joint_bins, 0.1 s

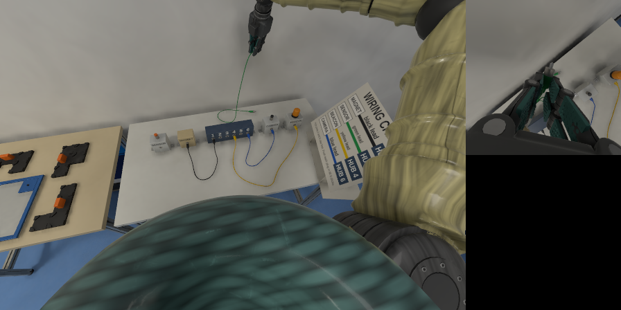R joints 116 44 62 86 -84 -70 -83, 913 -319 406, 31 -4 -95, -81 -53 -24, 12. Torso joints 822. Base. Head -14 57. Camera 119 -18 798, 53 -13 -84, -24 -97 0

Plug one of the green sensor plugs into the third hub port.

134 129 129 130 123 128 111 0 129 128 128 128 128 128
